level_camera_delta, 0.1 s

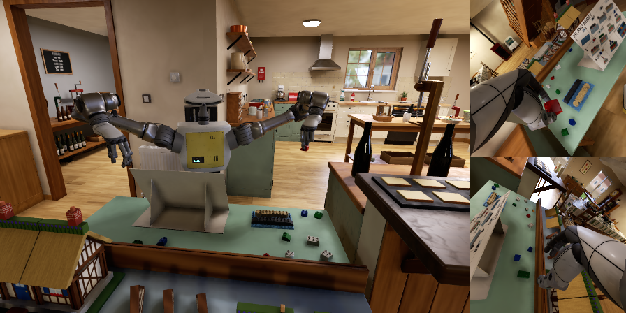R -426 293 850, 0 100 0, 84 0 -54, 53, tips 13 16 134, 26 85 135, 7 85 135, -11 43 71. L 335 297 1100, 0 100 0, 54 0 84, 14, tips 15 -29 134, 17 -69 135, 7 -48 67, -11 -46 61. Base. Camera 637, 0 30 95, 100 0 0

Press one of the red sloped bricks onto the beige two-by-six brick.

R499501499500500500500t500500500i500500500m500500500r500500500 L498500499500500500486t503459482i508541478m500500500r500500500 B455482550
